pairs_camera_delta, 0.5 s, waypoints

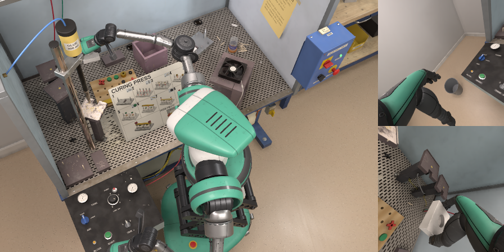R -479 -349 1897, -22 7 97, -92 31 -23, 77, tips 15 2 125, 23 97 127, 6 90 125, -10 42 56, -22 41 51. L -246 474 1461, -3 52 86, 99 -13 12, 96, tips 15 12 123, 21 -106 124, 4 -106 125, -13 -107 122, -28 -104 102. Base. Camera 1758, 4 -52 -86

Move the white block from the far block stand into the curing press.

R: position x=+179 y=-66 z=+76 rotation rx=-0.8 ry=+8.6 rz=+13.1 grip=-15 thumb thumb_x=+2 thumb_y=+31 thumb_z=-3 index index_x=+0 index_y=-8 index_z=+1 middle middle_x=+0 middle_y=-14 middle_z=-2 ring ring_x=+0 ring_y=+0 ring_z=+1 little little_x=+0 little_y=+0 little_z=+0 | L: position x=+0 y=+0 z=+0 rotation rx=-0.1 ry=-0.1 rz=+0.0 | base forward=+0 left=+0 turn_left=+0.0
